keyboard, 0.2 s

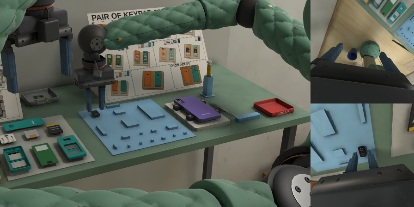R -168 573 1248, 0 100 1, -90 0 -44, 28. L -205 303 784, 0 100 0, 64 0 77, 110. Camera 604, 1 41 91, 100 -3 0

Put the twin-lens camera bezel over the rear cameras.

R> d1 f5 s1
